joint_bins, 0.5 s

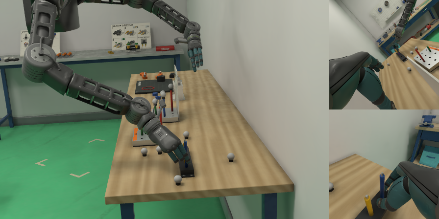R joints -11 49 -15 82 -3 -34 121, 478 -553 50, 49 19 -85, 35 -94 -1, 11, tips 15 28 124, 15 65 126, 7 43 74, -10 40 66. L joints 86 30 -120 69 -7 43 71, 583 61 243, 7 -35 -93, 7 94 -34, 96, tips 15 12 123, 21 -106 124, 4 -106 125, -13 -107 122. Torso joints 552. Camera 398 -1870 585, 2 96 -27, 100 -3 -6

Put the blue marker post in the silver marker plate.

128 128 128 128 128 128 128 9 128 132 128 129 122 128 128 128 128 128 128 128 128 128 128 128 128 128 128 255 128 128 128 128 128 128 128 128 128 128 128 128 128
